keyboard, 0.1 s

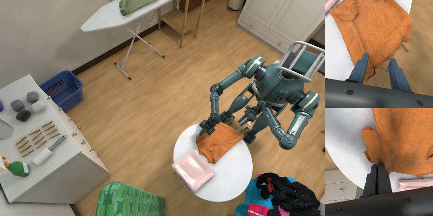R 331 1376 507, -33 92 -20, 67 8 -74, 2. L 642 1336 586, -59 71 -38, 8 52 85, 38. Base. Camera 2134, 2 88 47, 100 -2 0

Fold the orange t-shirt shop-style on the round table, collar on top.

R> d3 r5 s5 i1 j1 x2
